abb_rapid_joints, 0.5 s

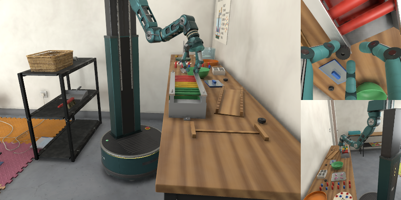R joints -6 31 83 -8 -74 -169, 610 39 116, 1 0 -100, -99 11 -1, 38, tips 0 -31 154, 22 13 152, -22 13 153. Torso joints 712. Base. Camera 1455 -784 355, -79 52 -33, 55 83 -1
MoveAbsJ [-5.6,31.0,83.1,-7.7,-74.4,-168.6], vmax, fine, tool0;
g_MoveTo 38.4;
Set_thumb [0.0,-31.0,153.6];
Set_index [22.3,12.8,152.4];
Set_middle [-22.3,12.9,152.7];
Set_torso [712.2];
Set_base [0.0,0.0,0.0];

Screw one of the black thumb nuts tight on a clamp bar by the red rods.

MoveAbsJ [-4.4,34.7,76.0,-7.0,-71.4,-169.4], vmax, fine, tool0;
g_MoveTo 33.5;
Set_thumb [0.0,-24.2,152.1];
Set_index [22.2,13.1,152.2];
Set_middle [-22.3,12.7,152.8];
Set_base [-0.1,0.0,0.0];
